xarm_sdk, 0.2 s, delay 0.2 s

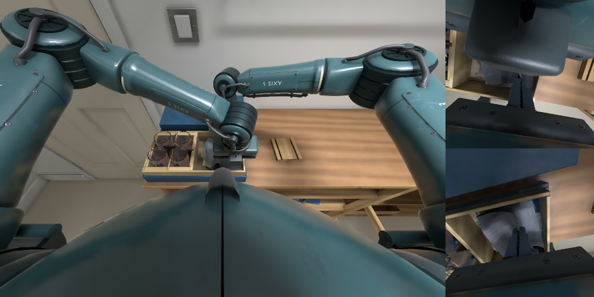R 415 -14 63, -21 0 -98, 1 -100 0, 2. L 351 -31 71, 21 0 -98, 0 -100 0, 2. Base. Head 0 54. Camera 102 0 474, 59 0 -81, 0 -100 0
right.set_servo_cartesian([415.0, -14.0, 63.2, -179.9, 12.3, 0.5])
right.set_gripper_position(16)
left.set_servo_cartesian([351.1, -31.5, 70.6, 179.9, -11.9, 0.2])
left.set_gripper_position(12)
base.move(0.0, 0.0, 0.0)
head.move(-0.1, 54.0)

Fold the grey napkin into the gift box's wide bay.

right.set_servo_cartesian([415.1, -21.6, 54.9, -179.9, 12.2, 0.5])
right.set_gripper_position(0)
left.set_servo_cartesian([351.2, -41.4, 58.6, 179.7, -11.9, 0.2])
left.set_gripper_position(0)
base.move(0.0, -0.1, 0.0)
